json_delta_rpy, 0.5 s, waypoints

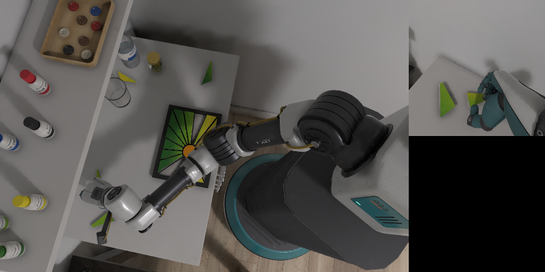R 477 -526 42, 8 -2 -100, 37 -93 4, 17, tips 17 24 107, 17 69 107, 6 43 74, -10 40 66, -21 39 59. Base. Camera 294 -252 1038, -18 -17 -97, -66 75 -1

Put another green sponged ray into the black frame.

{"arm": {"position": {"x": 40.8, "y": 35.0, "z": -15.0}, "rotation": {"roll": 0.8, "pitch": -3.5, "yaw": -36.8}, "grip": 0.19, "thumb": {"thumb_x": 0.0, "thumb_y": -0.1, "thumb_z": 0.0}, "index": {"index_x": -0.1, "index_y": -0.1, "index_z": -0.1}, "middle": {"middle_x": -0.3, "middle_y": 0.2, "middle_z": -0.1}, "ring": {"ring_x": 0.0, "ring_y": 0.3, "ring_z": -0.2}, "little": {"little_x": 0.1, "little_y": 0.0, "little_z": -0.5}}}
